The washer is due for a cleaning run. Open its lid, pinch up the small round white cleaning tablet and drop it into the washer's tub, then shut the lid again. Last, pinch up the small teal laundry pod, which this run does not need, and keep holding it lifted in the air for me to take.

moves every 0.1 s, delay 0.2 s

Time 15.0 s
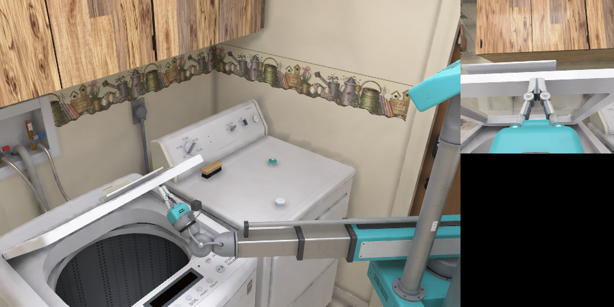C529 R454670514439439550564500577000e509700491

R479485529507503508500
R476483533509504510500
R474485535508503509500
R472489536506503507500
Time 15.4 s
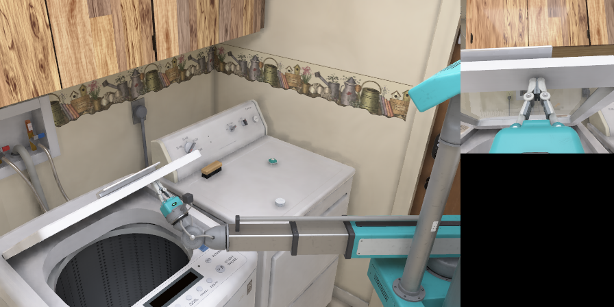C529 R447669524442436550565500576000e500700500

R471493536504503505500
R471496535503502502500
R471499534501502501500
R471502535499502499500
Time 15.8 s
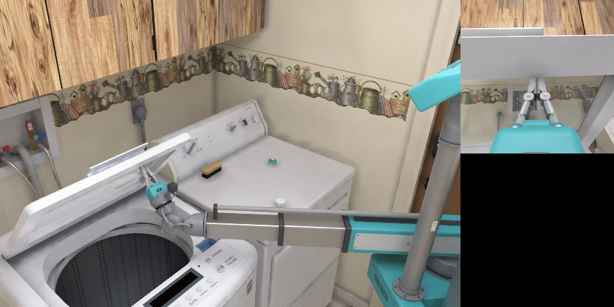C529 R435664539451426547569500572000e484700514

R470505536497502497500
R473507537496503497500
R474508538495504496500
R474509538495503495500
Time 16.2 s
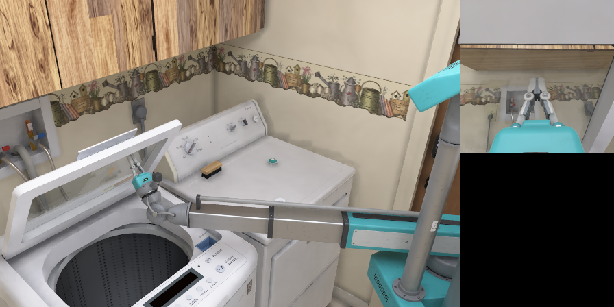C529 R423664553452427548571500570000e471700526

R475508538495503495500
R477508536495503496500
R479506533496503497500
R483504528497502498500
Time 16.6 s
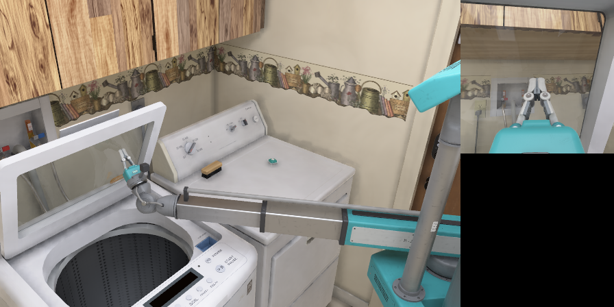C529 R411668569450434555574500567000e460700537

R487502521
R493501511
hold
hold
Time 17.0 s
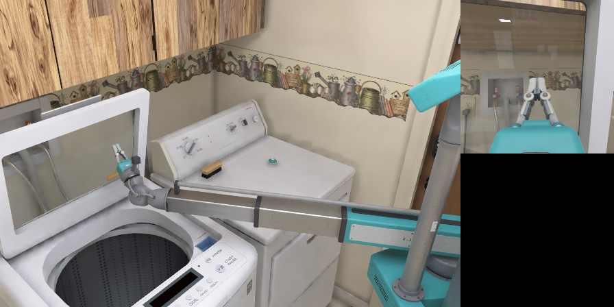C529 R403670581450437559576500565000e452700546

hold
hold
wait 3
R515502500499501498500
R530504502497502497500
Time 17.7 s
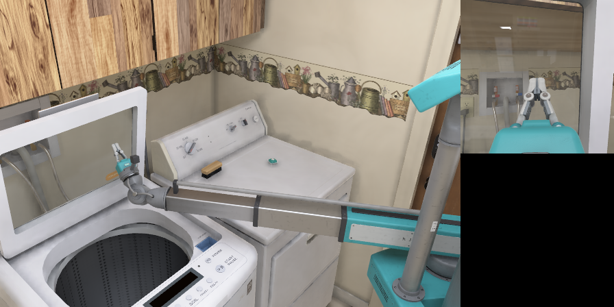C529 R403670582450438560576500565000e452700547

R542506507496503496500
R547510512495505495500
R549513516493506495500
R548513518492507495500
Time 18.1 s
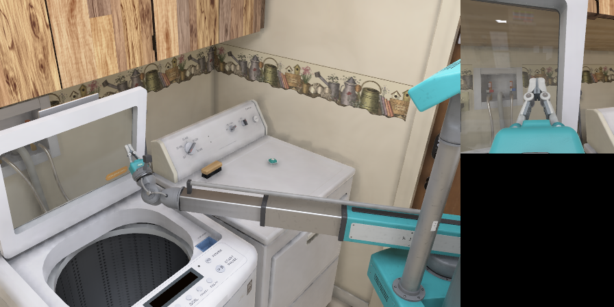C529 R417672584449443564579499562000e463700547

R548513520492507495500
R548514521492507494540
R548515519492507494540
R547516518491507494540
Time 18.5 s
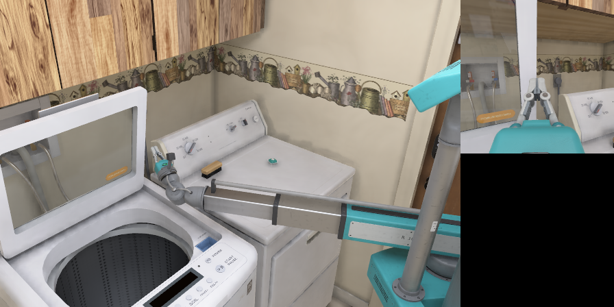C529 R438678593452454575584499554000e483700549

R547517519491507494540
R548518519490506493540
R548519517490506493540
R548520515490506494540
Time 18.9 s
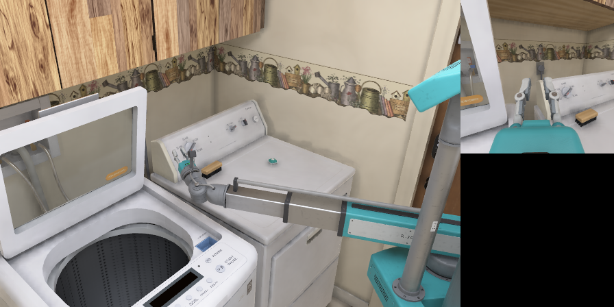C529 R456684600455467583589497546021e501700552

R547521514489505493500
R548522513489505493500
R548522512489505493500
R547524510488504493500
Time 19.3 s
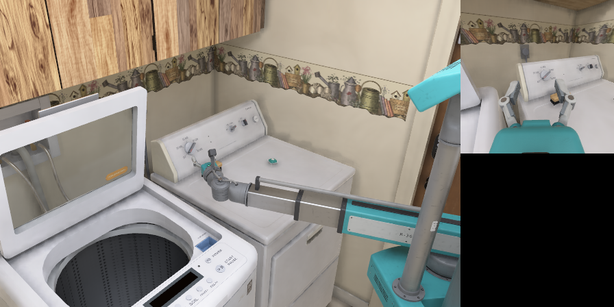C529 R477693607460485590591494540055e520700555

R548523508487503493500
R548524506487503492500
R548525503487502492500
R548526501487501493500
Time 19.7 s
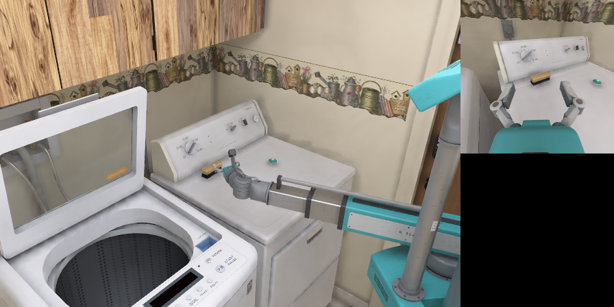C529 R500703613465507593593490536069e538700557

R548526499486500493500
R547527497485499493500
R546527494484498494500
R545527491483497494500
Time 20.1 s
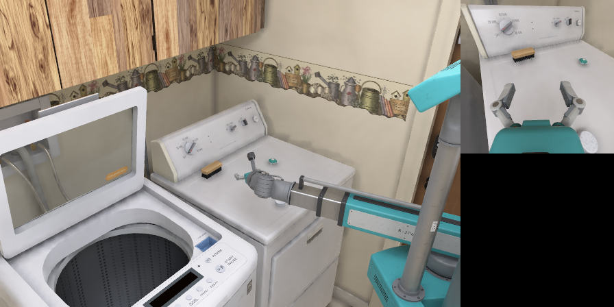C529 R522715613467529590592487538069e557700558

R543527488483495495500
R540525486483493496500
R532522486484493498500
R524518487485492499500
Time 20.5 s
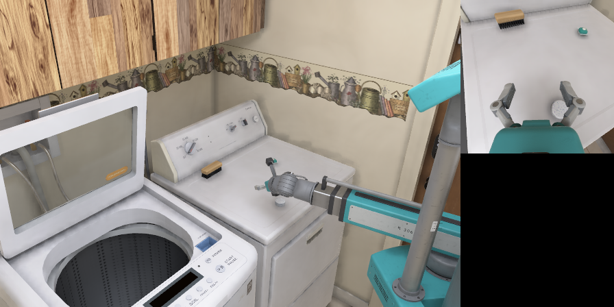C529 R541726609465552578588489546069e577700559

R514513490488493500500
R507509494491494501500
hold
R501501500498499500500
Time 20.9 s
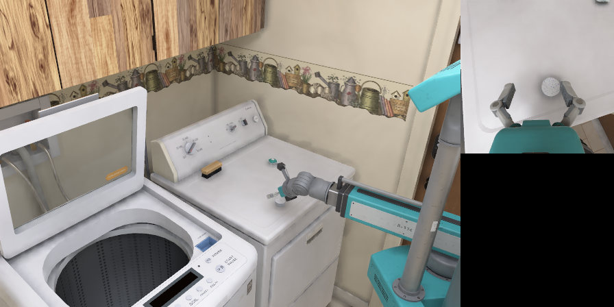C529 R550732605459565564583497556069e590700560

hold
R500500500
hold
hold
R505505506496500497495
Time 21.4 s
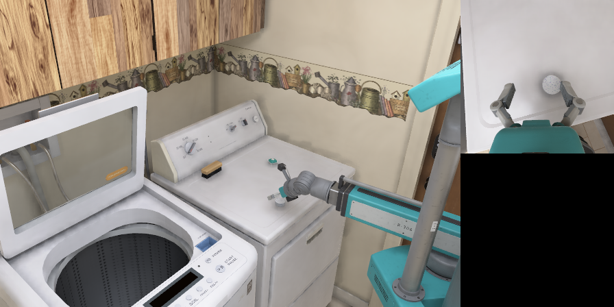C529 R550733604457568559581500559069e592700561

R510511511492500494500
R509515510489500492500
R507516506487500491500
R504516503487500491500
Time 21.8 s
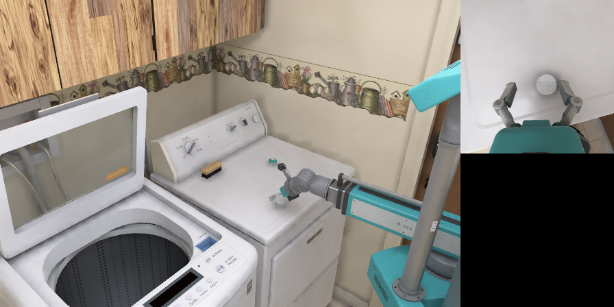C529 R553737607461575554581500559065e592700565

R502513502487500491500
R501510500490500492500
R501507499493500494500
R501504499496500497500
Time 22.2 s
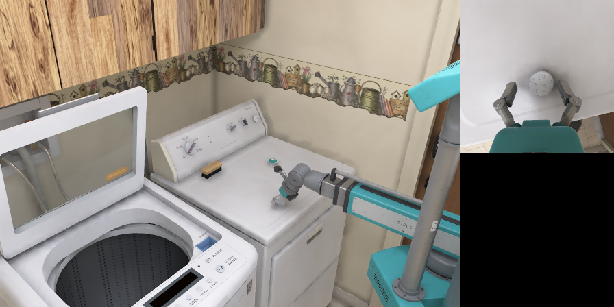C529 R554742609471587540581500559064e588700573

hold
R500500500
R500500500500500500472
hold
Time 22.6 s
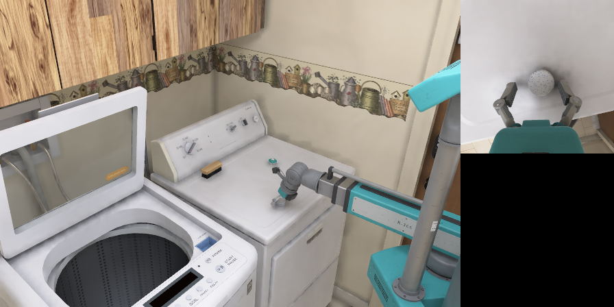C529 R555744608476591534581500559064e586700576

hold
hold
hold
hold
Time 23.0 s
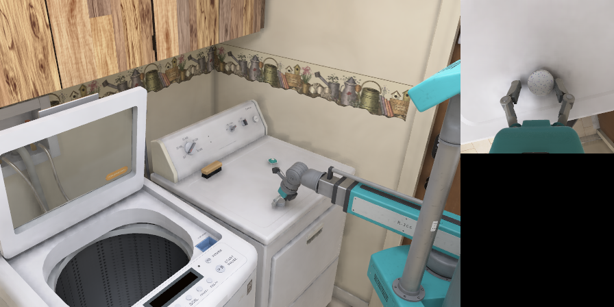C529 R555744608476591534581500559048e586700576

hold
hold
R500500500500500500494
hold
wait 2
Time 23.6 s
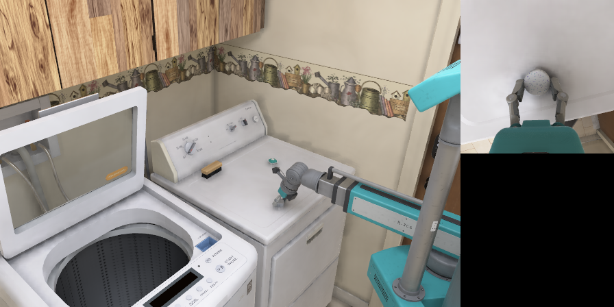C529 R555744608476591534581500559040e586700576

hold
hold
hold
R499500501
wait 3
R500498500
